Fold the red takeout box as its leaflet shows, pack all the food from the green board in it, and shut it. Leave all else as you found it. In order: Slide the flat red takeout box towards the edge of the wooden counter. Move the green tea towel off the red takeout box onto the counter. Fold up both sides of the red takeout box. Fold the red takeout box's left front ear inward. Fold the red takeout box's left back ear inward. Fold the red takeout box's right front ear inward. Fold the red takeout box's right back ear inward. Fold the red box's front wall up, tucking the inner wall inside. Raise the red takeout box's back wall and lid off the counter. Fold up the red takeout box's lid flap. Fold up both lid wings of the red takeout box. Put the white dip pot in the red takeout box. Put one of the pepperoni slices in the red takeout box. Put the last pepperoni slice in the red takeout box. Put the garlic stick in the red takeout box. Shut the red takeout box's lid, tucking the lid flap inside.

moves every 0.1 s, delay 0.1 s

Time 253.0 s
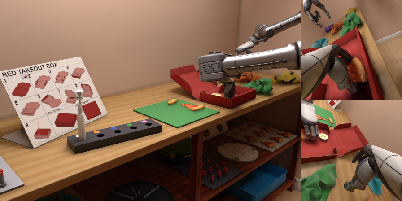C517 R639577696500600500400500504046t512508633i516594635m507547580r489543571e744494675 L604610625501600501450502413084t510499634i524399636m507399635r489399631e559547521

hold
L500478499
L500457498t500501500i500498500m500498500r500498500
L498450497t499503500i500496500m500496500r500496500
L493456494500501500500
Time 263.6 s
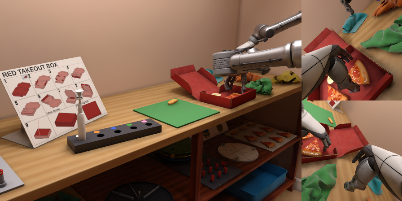C517 R639577696500600500400500504046t512508633i516594635m507547580r489543571e744493676 L621598650500600501550501414082t511498634i525400636m507400635r489400631e577545556

L471472490500495500500t502490500i500510500m500510500r500510500e485482486
L456486485500493500500t502490500i500510500m500510500r500505500e480491476
L449493482500493500500t501496500i500504500m500505500r500505500e479496472
L448494481500493500500t501496500i500504500m500503500e481497472
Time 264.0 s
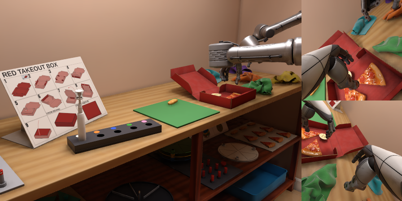C517 R639577696500600500400500504046t512508633i516594635m507547580r489543571e744493676 L606588645499600501557502418058t513486634i525411636m507412635r489410631e569540547

L449493482500492500500t500498500i500502500m500501500e483496473
L449493482500492500500t500494500i500504500m500502500e485495474
L449496482500492501500t500501500i500500499m500501500e487495476
L449497482500492501500t500501500i500501500
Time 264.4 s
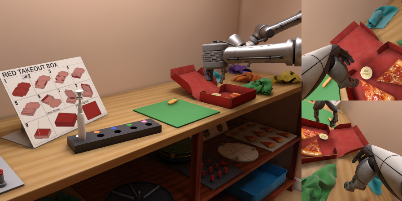C517 R639577696500600500400500504046t512508633i516594635m507547580r489543571e744493676 L584586638500600501566501425052t513482634i525415636m507414635r489413631e562538534

L449500482500492500500
L449503482500492500500
L450505482500493500500
L450506482500493501500
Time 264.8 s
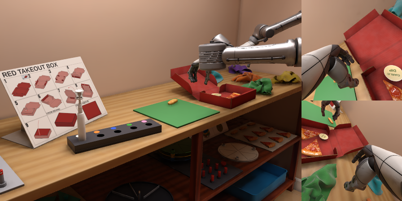C517 R639577696500600500400500504046t512508633i516594635m507547580r489543571e744493676 L561586630500600501574501433053t513484634i525415636m507414635r489413631e558538523

L449507482500492501500e495499484
L449506483500492501500
L449505483500492500500i500499500
L453506483501493500500
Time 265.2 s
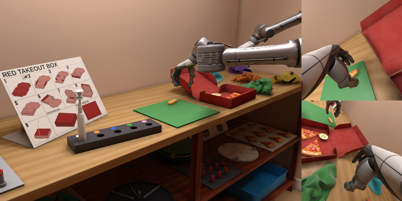C517 R639577696500600500400500504046t512508633i516594635m507547580r489543571e744494675 L539590623499600500581501442053t513484634i525415636m507414635r489413631e556538517

L472504488501496501500
L491501495500498501500
hold
hold
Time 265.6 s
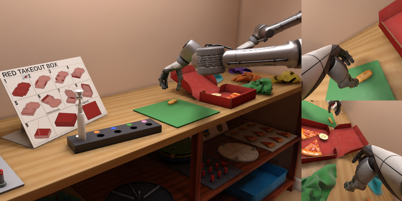C517 R639577696500600500400500504046t512508633i516594635m507547580r489543571e744494675 L528591620499600501585501447053t513484634i525414636m507414635r489413631e556539515

hold
L500499498
L502511498
L505532499
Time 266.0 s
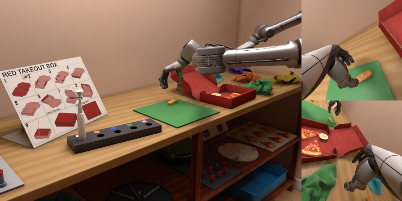C517 R639577696500600500400500504046t512508633i516594635m507547580r489543571e744494675 L528592620499600501585501447054t513484634i525414636m507414635r489413631e556540515

L505542500e505523506
L503536500
L501522499
hold
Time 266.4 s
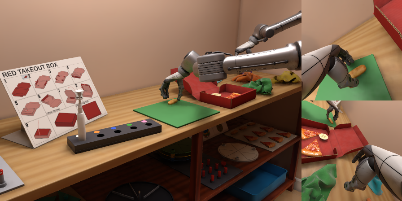C517 R639577696500600500400500504046t512508633i516594635m507547580r489543571e744494675 L530607620499600500585501447054t513484634i525414636m507414635r489413631e557548516

L501500498
hold
Lt500497500i500504500m500504500r500503500
L501500499t501493500i500507500m500507500r500507500
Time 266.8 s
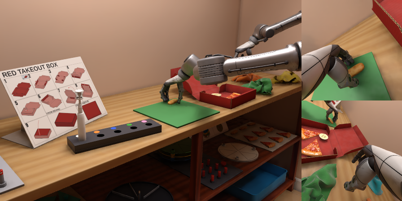C517 R639577696500600500400500504046t512508633i516594635m507547580r489543571e744494675 L530608620499600500585501447053t513484634i525414636m507414635r489413631e558549516

Lt502491500i500510500m500509500r500510500
Lt502490500i500511500m500510500r500511500
Lt502490501i500511500m500511500r500510500
Lt501491501i500510500m500511500r499510500
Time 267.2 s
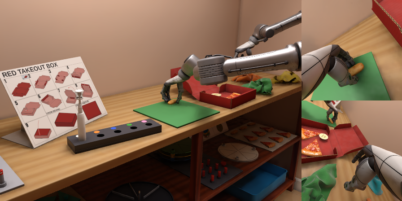C517 R639577696500600500400500504046t512508633i516594635m507547580r489543571e744494675 L530609620499600500585501447030t515473634i525427636m507426635r489426631e558549516

Lt501491500m500505500r499505500
Lt500498499i500503499m500500499r500505500
Lt501493497i499504498m500501498r500504500
Lt501492497r500502500
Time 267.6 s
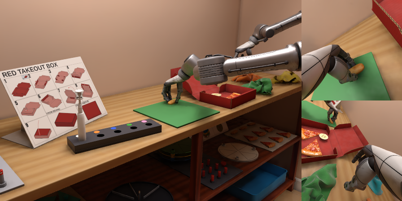C517 R639577696500600500400500504046t512508633i516594635m507547580r489543571e744494675 L530609620499600500585501447023t515471635i525432636m507430636r489433632e558549516

Lt501490498i499506499m500504500
Lt501491498
L500500498t501491498r500502499
Lt501491498
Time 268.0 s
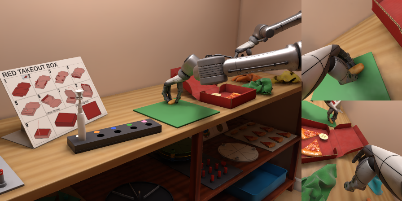C517 R639577696500600500400500504046t512508633i516594635m507547580r489543571e744494675 L530609620499600500585501447022t515470634i525432636m507432636r488434632e558549516

L500501499
hold
Lt501491498m500502499r501500500
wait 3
L500478498
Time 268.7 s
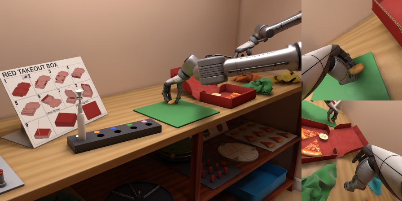C517 R639577696500600500400500504046t512508633i516594635m507547580r489543571e744494676 L530609620499600501585501447022t515471634i525432636m507432636r489434631e558549516

L501456498
L503447500e496471501
L508451502500501500500e497471506
L521465510500502500500e501482512
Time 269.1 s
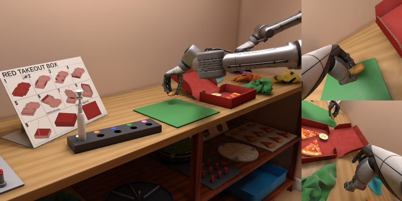C517 R639577696500600500400500504046t512508633i516594635m507547580r489543571e744493676 L530592620499600501585502447022t515471634i525432636m507432636r489434631e556538516

L534480518500503500500e504490520
L543488523500504500500
L546492524500504500500
L547492524500504500500
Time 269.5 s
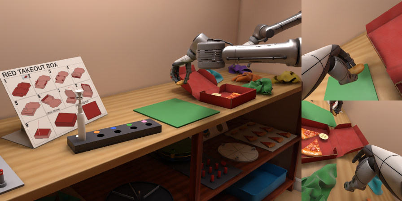C517 R639577696500600500400500504046t512508633i516594635m507547580r489543571e744494675 L546583629499600501582502442022t515471634i525432636m507432636r489434631e558535525

L547493524500504500500
L547495524500505499500e514499533
L546497524500505499500e515497532
L546500524500504500500e517499532
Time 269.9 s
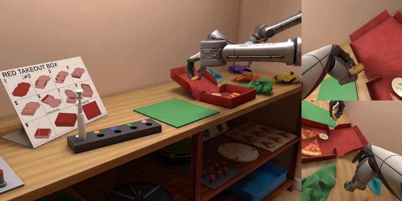C517 R639577696500600500400500504046t512508633i516594635m507547580r489543571e744493676 L566581640499600501578501437022t515471634i525432636m507432636r489434631e564534538

L546502524500504500500
L547502524501504500500
L547503523501504500500
L545505522500504500500e524504530
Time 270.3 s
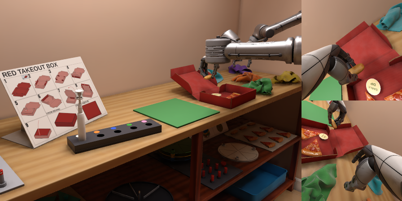C517 R639577696500600500400500504046t512508633i516594635m507547580r489543571e744494675 L586582651499600501574502433022t515471634i525432636m507432636r489434631e572536552

L541509520500504500500e524504528
L527524513e518513518
L513535506501501499500e511522508
L504525501
